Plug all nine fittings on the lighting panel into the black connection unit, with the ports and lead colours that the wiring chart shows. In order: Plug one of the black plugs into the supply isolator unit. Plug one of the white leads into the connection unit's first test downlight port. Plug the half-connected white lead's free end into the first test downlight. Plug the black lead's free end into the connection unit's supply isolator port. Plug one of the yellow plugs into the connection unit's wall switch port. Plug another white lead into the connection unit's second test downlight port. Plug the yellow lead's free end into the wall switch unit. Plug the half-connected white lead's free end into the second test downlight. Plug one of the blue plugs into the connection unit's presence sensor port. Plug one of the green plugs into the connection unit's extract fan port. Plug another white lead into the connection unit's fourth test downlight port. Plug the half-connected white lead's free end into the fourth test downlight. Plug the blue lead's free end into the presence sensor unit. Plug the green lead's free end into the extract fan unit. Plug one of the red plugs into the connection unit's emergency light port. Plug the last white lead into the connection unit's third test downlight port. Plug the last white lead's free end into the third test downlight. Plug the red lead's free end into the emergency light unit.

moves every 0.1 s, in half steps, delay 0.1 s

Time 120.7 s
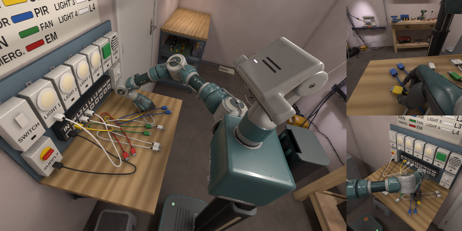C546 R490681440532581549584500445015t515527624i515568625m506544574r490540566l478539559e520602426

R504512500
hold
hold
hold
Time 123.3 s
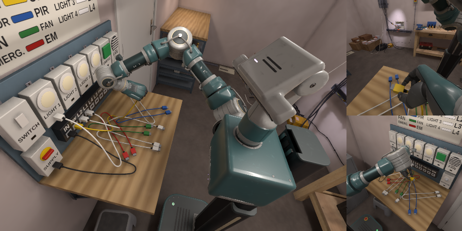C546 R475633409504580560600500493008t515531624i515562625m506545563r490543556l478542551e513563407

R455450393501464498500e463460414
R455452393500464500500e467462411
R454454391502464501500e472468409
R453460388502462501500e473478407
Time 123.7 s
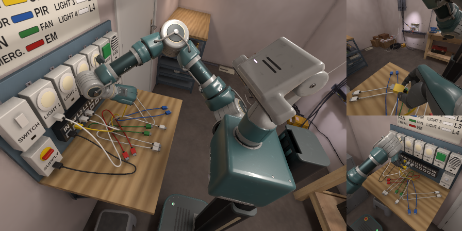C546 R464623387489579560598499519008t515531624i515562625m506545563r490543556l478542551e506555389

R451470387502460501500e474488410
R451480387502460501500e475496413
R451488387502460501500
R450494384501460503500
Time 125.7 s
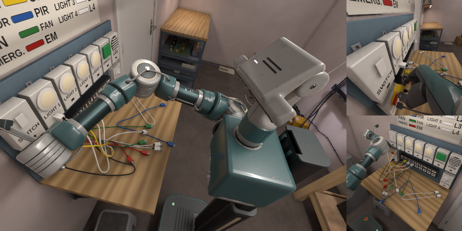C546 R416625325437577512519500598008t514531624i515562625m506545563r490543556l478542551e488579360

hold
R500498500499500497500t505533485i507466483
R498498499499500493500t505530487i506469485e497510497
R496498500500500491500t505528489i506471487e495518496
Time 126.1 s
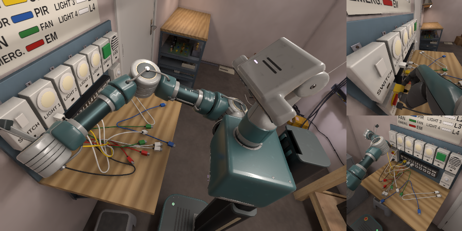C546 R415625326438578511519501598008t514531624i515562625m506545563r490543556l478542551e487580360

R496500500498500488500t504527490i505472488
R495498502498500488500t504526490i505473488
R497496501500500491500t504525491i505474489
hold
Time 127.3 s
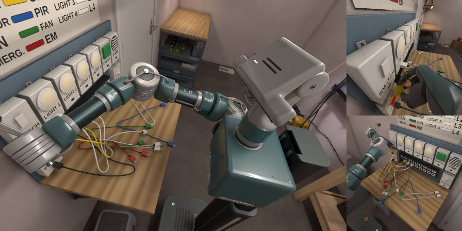C546 R414625326445583511519500598006t509532623i521561626m506545562r490543556l478542551e487581359

Ri500477490
Rt507526491i502479492
Rt503527490i501479491
Rt501526491
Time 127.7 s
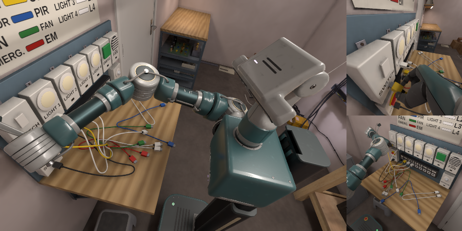C546 R414625326445583511519500598009t521529624i517561625m506545562r490543556l478542551e487581359

Rt500524492
hold
hold
hold
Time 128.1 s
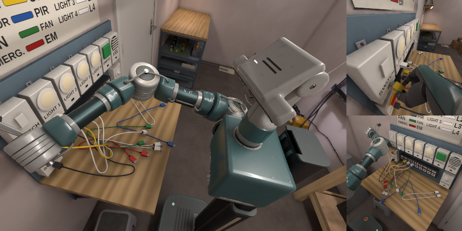C546 R414625326445583511519500598008t520531624i515562626m506545562r490543556l478542551e487581359

R505498498501500498500
R510498498502498496500t500523491i504476490
R508500497501496492500
R505500498502494490500
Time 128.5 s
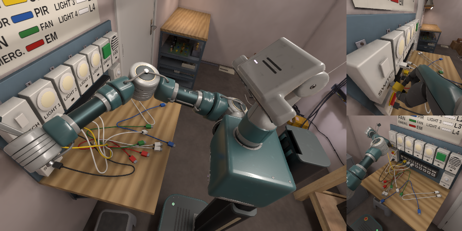C546 R415625326446584511518499598008t519531624i515562626m506545562r490543556l478542551e487581359

R501502498503494488500
R501502498503494488500
R500500500504494491500t500523492
R502500501503494493500
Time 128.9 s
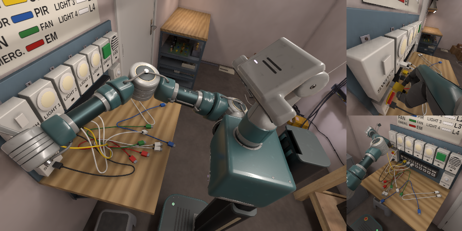C546 R415626326453588510513496599008t519530624i515562626m506545562r490543556l478542551e487581358

hold
hold
hold
hold
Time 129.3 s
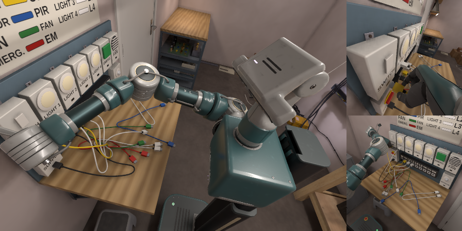C546 R415626326455589510511494599009t517530624i516562626m506545562r490543556l478542551e487581359

hold
Rt501524491
hold
hold
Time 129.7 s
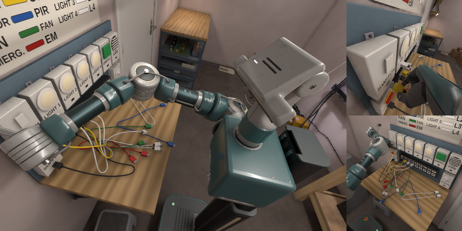C546 R415626326455589510511494599009t516530624i516562626m506545562r490543556l478542551e487581359

hold
hold
R494496498501504498500
R491494496503506499500
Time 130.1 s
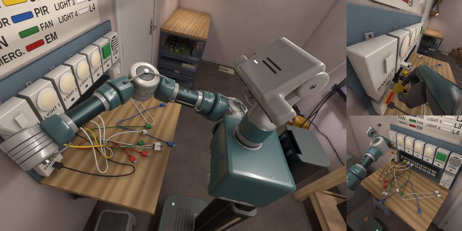C546 R415626326455589510511494599008t515530624i516562626m506545562r490543556l478542551e487581358

R491494496
R496496498500502500500
R497498501
R497500501
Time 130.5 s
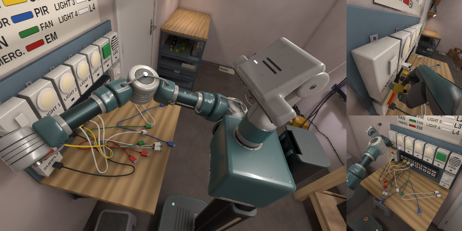C546 R413625326456589512514493599008t514530624i516562626m506545562r490543556l478542551e487581355

R496500500
R493498501
R496498500
Rt506523492i504476490
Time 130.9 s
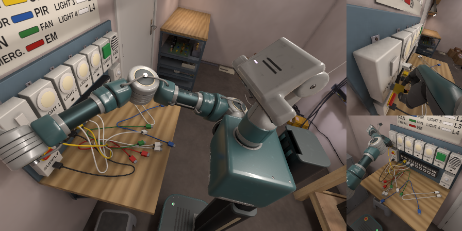C546 R412625327456589512514493599008t512531624i516562626m506545562r490543556l478542551e487582354

hold
hold
R503500497t508529488i505470486
R511500496t509531487i506469485
R515500496
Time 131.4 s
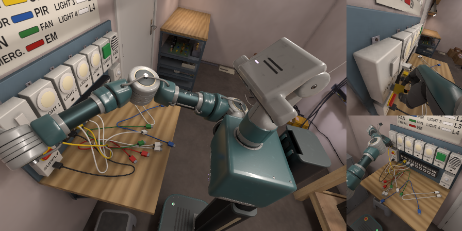C546 R412625326456589512514493599008t513531624i516562626m506545562r490543556l478542551e487582354

R517498496
R514496497
hold
Rt503531487
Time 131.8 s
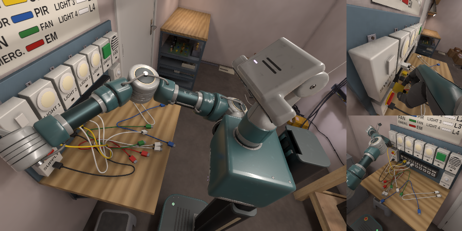C546 R414625326456589512514493599008t517530624i515562625m506545562r490543556l478542551e487581356

hold
hold
hold
hold
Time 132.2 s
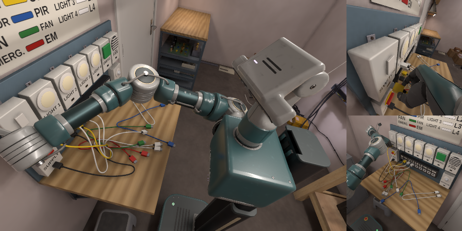C546 R415625326456589512514493599008t516530624i515562625m506545562r490543556l478542551e487581356

R503500499497500501500
R503500499495502502500
R503500499493502501500
R502500501493502501500
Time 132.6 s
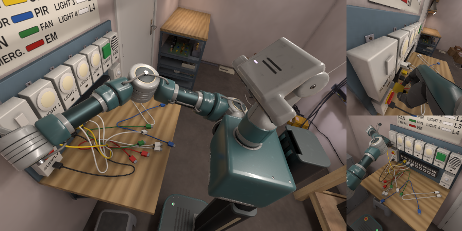C546 R415625326456589510515497599008t516530624i515562625m506545562r490543556l478542551e487581357

R502500501490502502500
R502500501490502502500
R503500499493502501500
R503502499496502500500
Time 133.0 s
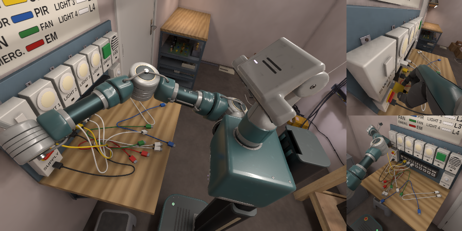C546 R415626326455589505516503599008t516530624i515562625m506545562r490543556l478542551e487581359

R503500499497500501500
hold
hold
hold
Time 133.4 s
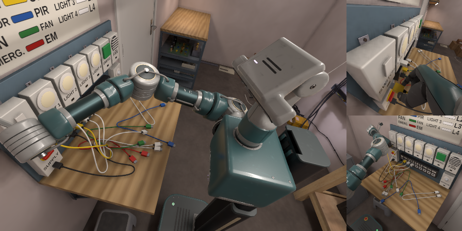C546 R415626326454589504516504599008t516530624i515562625m506545562r490543556l478542551e487581360

Rt502531487
hold
R498500499503502499500
R496498500508502497500
R494498499510500498500
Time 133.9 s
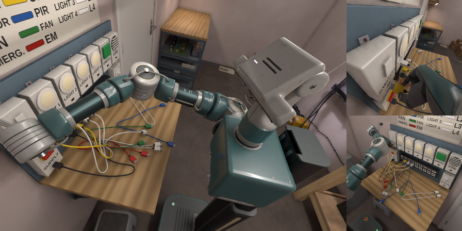C546 R414626326455589505517503599008t513531624i515562625m506545562r490543556l478542551e487581358

R494498498507500499500t506531487
R494498499
R491498500
R493498501
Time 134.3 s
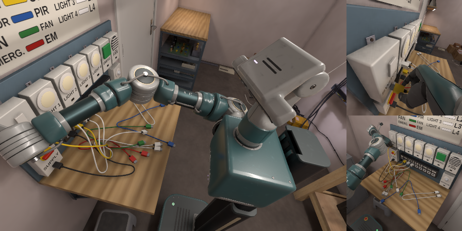C546 R412626326456589509517498599008t513531624i515562625m506545562r490543556l478542551e487582355

R496500500
hold
Rt509530488
hold
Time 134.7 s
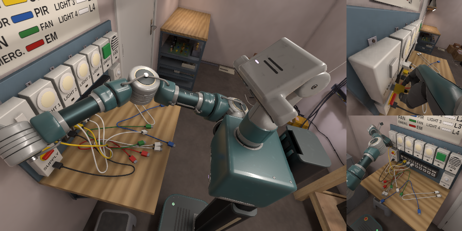C546 R412626327456589509517498599008t511531624i515562625m506545562r490543556l478542551e487582355

R498500499t509527489i505472487
R503500499t509525491i505474489
R507498499t508523492i504475490
Rt508522492i504477490
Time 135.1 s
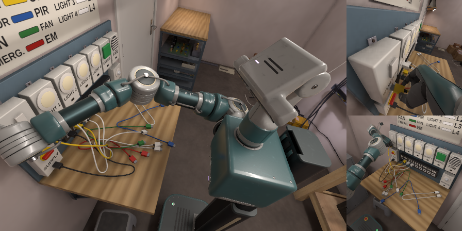C546 R412626327456589509517498599008t513531624i516562626m506545562r490543556l478542551e487582355

Rt507521493i501477490
R500500496500500500500i493477489
Rt510519494i495477490
R503498497i501479492
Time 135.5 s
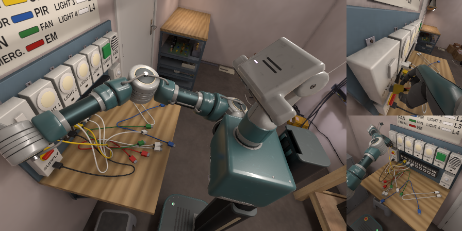C546 R412626327456589509517498598009t513530624i517561625m506545562r490543556l478542551e487582355

hold
Rt508520493i495478490
Ri501480492
hold
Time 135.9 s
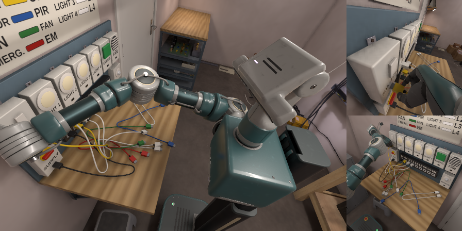C546 R412626326456589509517498599009t517529625i515561625m506545562r490543556l478542551e487582355

Ri503482493
R504498500t504519494i503483494
R509498500t504518494i503484494
R512498498t503517495i502485495
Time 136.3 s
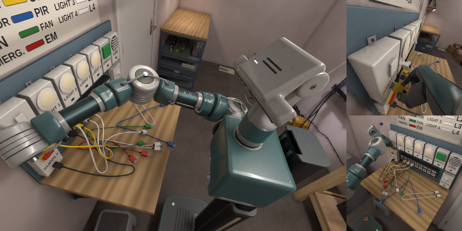C546 R413626326456589509517498599009t518529625i515562625m506545562r490543556l478542551e487581356

Rt502516495
hold
Rt501515496i502485495
hold
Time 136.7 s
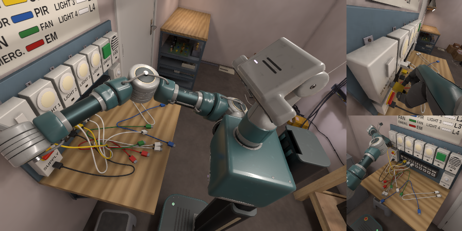C546 R414625327456589509517498598009t518530624i515562625m506545562r490543556l478542551e487581356

hold
R505500498
R510500498500496500500i502486495
R508500497501492498500t501515495
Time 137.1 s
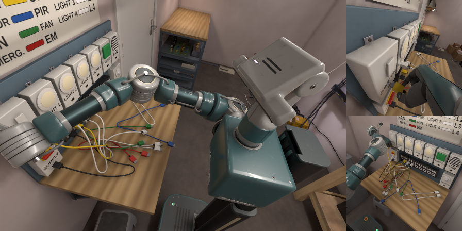C546 R414626326456589509517498599009t518529625i515562625m506545562r490543556l478542551e487581357

R505500498503488499500
R503500497502488501500e499504513
R503500499502490501500
Rt500514496
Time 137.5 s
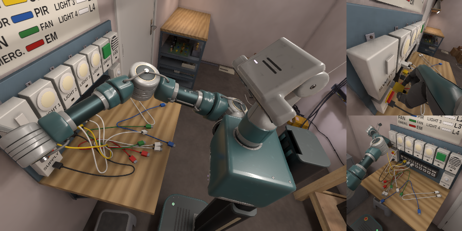C546 R415626326456589507509497600009t517530624i515562625m506545562r490543556l478542551e487581360

R501500498500498500500
hold
hold
hold
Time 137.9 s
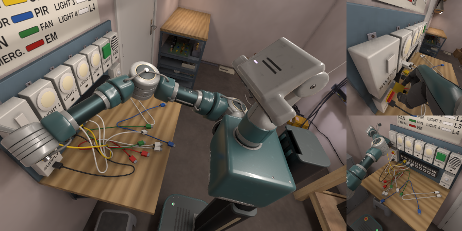C546 R415626326456589506507497600009t516530624i515562625m506545562r490543556l478542551e487581360

hold
hold
hold
hold
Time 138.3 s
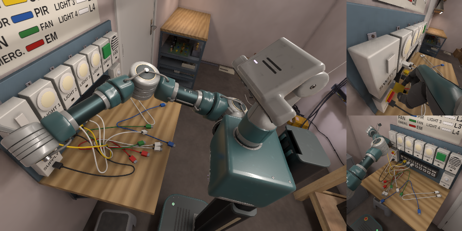C546 R415626326456589506507497600009t516530624i515562625m506545562r490543556l478542551e487581360

hold
hold
R500498500498504499500
R500498500498510499500
R498500499497512501500
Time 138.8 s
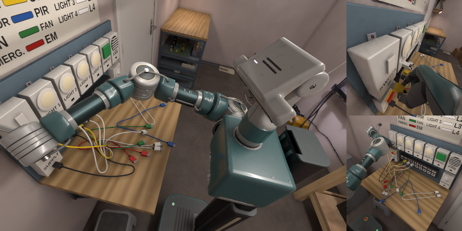C546 R414626326456590506509497600009t515530624i515562625m506545562r490543556l478542551e487581360

R498500499497510501500
R498498499
R498498499500504500500
R497500501
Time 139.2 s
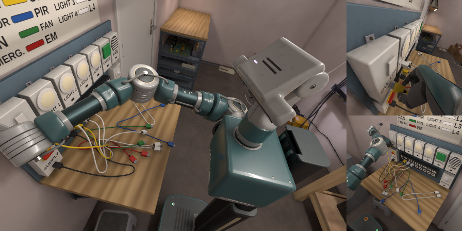C546 R413626326456589508515499599009t515530624i515562625m506545562r490543556l478542551e487582357

R497500501
R495498502
R493498501
R494500499
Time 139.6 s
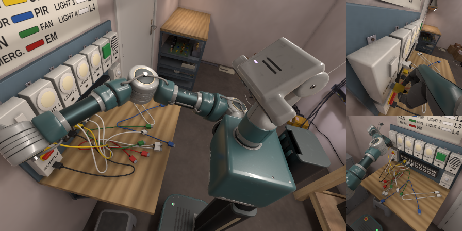C546 R412626327456590508516499599009t514530624i515562625m506545562r490543556l478542551e487582356

hold
hold
hold
R497500497
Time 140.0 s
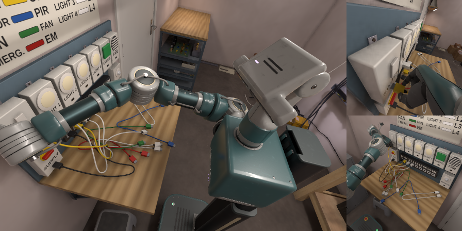C546 R412626327456590508516499599009t514530624i515563625m506545562r490543556l478542551e487583355

hold
R497498497
hold
R498496499
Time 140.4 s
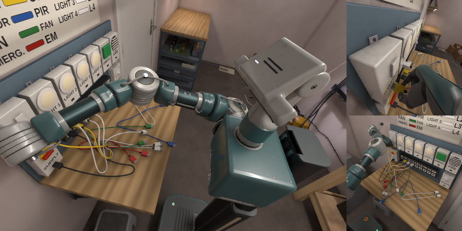C546 R412626327456590509516498599009t514530624i515563625m506545562r490543556l478542551e487583355

R499498502
R498500504
hold
hold
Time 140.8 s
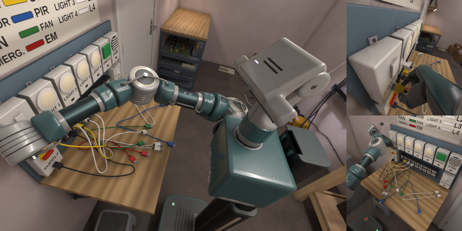C546 R412626327456590508516499599009t513530624i515563625m506545562r490543556l478542551e487583356

R499502497
hold
R498500495
R500498496
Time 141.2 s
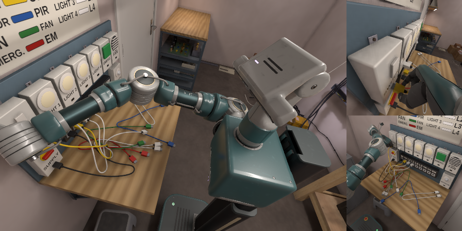C546 R411626327456590508516499599009t514530624i515563625m506545562r490543556l478542551e487583355

hold
R503496499
hold
hold
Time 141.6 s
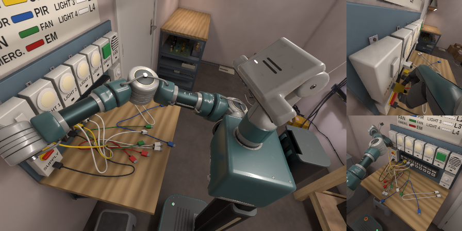C546 R411626327456589508516499599009t514530624i515563625m506545562r490543556l478542551e487583356

hold
hold
hold
R503498499501500507500
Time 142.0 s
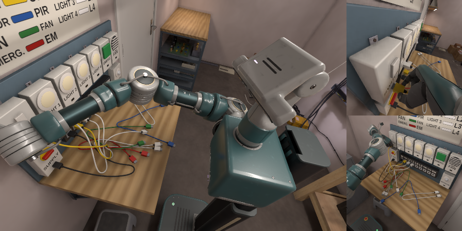C546 R411626327456589508516499599009t515530624i515563625m506545562r490543556l478542551e487582356

R503498497504500517500t504523492i504476490m500500501r500499501l501500501
R505498498504500521500t506534485i507465483
R505498498503500519500t506536484i507464481
R503498499503500519500i508464481r500501500e499508513
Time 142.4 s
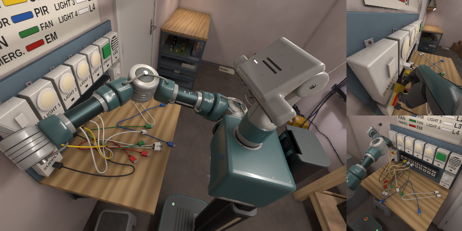C546 R412626327446583510516498599008t515531624i515562625m506545563r490542557l478542551e487582359

R501496498503500519500r500501499
R495496496503500512500l500500499e496518500
R490496493
R485498489
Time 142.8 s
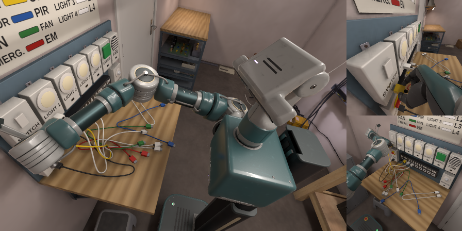C546 R411625327439579512517498599007t513531624i515562625m506545563r490543556l478542551e486584359

R480498485
R475500483
R475502483t509533485m500500499
R475504483t507532484
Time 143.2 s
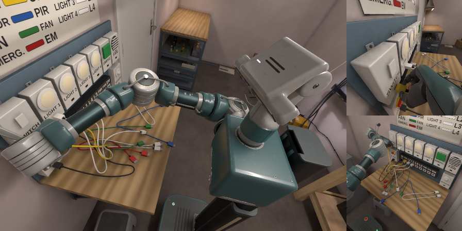C546 R409625325439578513518497598006t513535623i515566626m506545563r490543556l478542551e486585355

R479504482
R481504483
hold
R492504494t508526487
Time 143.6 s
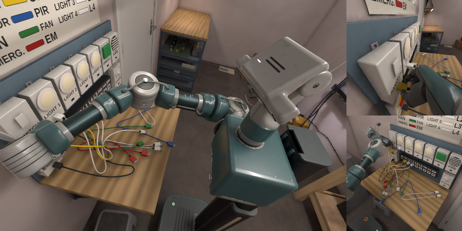C546 R407625325439578514518497598003t510540621i514572626m506545562r490543556l478542551e486586352

R501504503
R507502509
R511502514
hold
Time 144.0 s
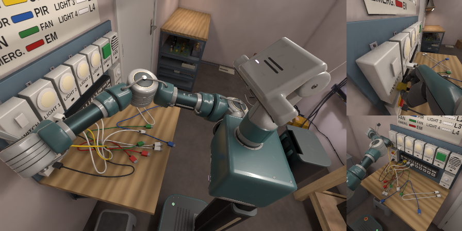C546 R408625325439578512516497599005t512537622i514568626m506545562r490543556l478542551e486585357

R507500505t507530485i508460482
hold
Ri507463483
Rt504525490i505471489
